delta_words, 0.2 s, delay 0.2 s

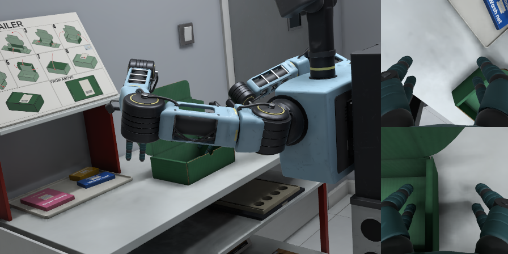R 29 517 1728, -46 81 37, 66 3 75, 95, tips 19 -56 132, 19 55 132, -19 55 132, -19 -58 132. L -201 412 1424, -21 98 7, -8 -8 99, 99, tips 19 58 132, 19 -57 133, -19 -57 133, -19 57 133. Base. Camera 1412, -3 25 97, 99 11 0

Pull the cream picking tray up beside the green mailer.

R right 19 up 73 away 3 tipnear 2 ccw 6 tipright 5 close 33t500519499i500482499m500484499r500492499 L left 98 down 10 away 9 tipaway 19 ccw 30 close 5t500499499i500504500m500504500r500496500 B500500500
